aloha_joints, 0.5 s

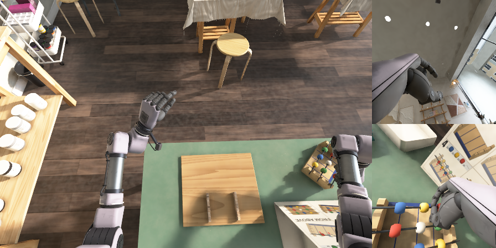R joints 20 37 52 18 -96 142, 362 -658 63, 22 2 -97, -93 -30 -22, 0, tips 15 39 109, 21 50 110, 5 44 70, -11 40 61, -27 39 56. L joints 10 2 88 136 -48 -117, 581 50 322, 75 -67 -1, -1 0 -100, 23, tips 15 -20 125, 23 -73 126, 5 -44 74, -11 -40 66, -27 -38 59. Torso joints 605. Base. Head 0 65. Camera 221 0 857, 43 0 -90, 0 -100 0
[0.172, 0.030, 1.531, 2.365, -0.833, -2.039, 0.24, 0.015, -0.020, 0.125, 0.023, -0.073, 0.126, 0.005, -0.044, 0.074, -0.011, -0.040, 0.066, -0.027, -0.038, 0.059, 0.341, 0.651, 0.915, 0.320, -1.684, 2.476, 0.00, 0.015, 0.039, 0.109, 0.021, 0.050, 0.110, 0.005, 0.044, 0.070, -0.011, 0.040, 0.061, -0.027, 0.039, 0.056, 0.605, 0.000, 0.000, 0.000, 0.000, 1.128]

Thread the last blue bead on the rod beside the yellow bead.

[0.171, 0.030, 1.531, 2.365, -0.834, -2.038, 0.24, 0.015, -0.020, 0.124, 0.023, -0.073, 0.126, 0.005, -0.043, 0.074, -0.011, -0.040, 0.066, -0.027, -0.038, 0.059, 0.418, 0.613, 0.755, 0.270, -1.615, 2.455, 0.00, 0.017, 0.043, 0.106, 0.021, 0.046, 0.108, 0.005, 0.044, 0.069, -0.011, 0.040, 0.061, -0.027, 0.039, 0.056, 0.605, 0.000, 0.000, 0.000, 0.001, 1.128]
